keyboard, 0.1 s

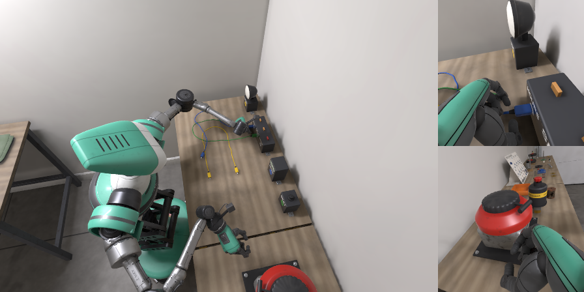R 109 1012 259, 70 70 12, 17 0 -99, 7, tips 18 31 106, 18 63 108, 6 44 74, -10 40 66, -22 39 60. L 166 1158 959, 45 88 16, 34 0 -94, 14, tips 17 -27 107, 18 -68 107, 7 -45 71, -10 -41 63, -22 -39 56. Base. Camera 1185, 0 81 58, 100 0 0

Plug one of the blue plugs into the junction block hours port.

L> z5 thumb 0 -4 -1 index 0 2 0 little 1 0 2
